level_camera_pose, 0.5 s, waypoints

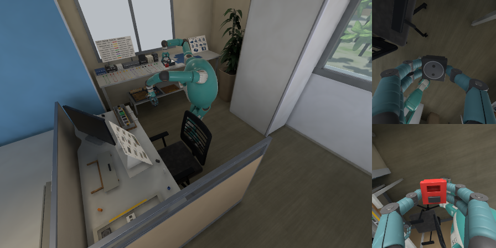R -258 705 1922, 0 100 1, 96 0 29, 42, tips 0 -30 145, 12 29 146, -12 29 146. L -374 949 1429, 10 99 -9, -77 13 63, 42, tips 0 30 145, 12 -29 146, -12 -29 147. Base. Camera 1815, -2 66 75, 100 3 0
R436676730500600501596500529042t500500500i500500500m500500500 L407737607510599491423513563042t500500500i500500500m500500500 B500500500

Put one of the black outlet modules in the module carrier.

R436676730500600501596500529027t500529490i500477493m500477493 L406737607510599491423513563027t500471488i500523493m500523493 B638433579
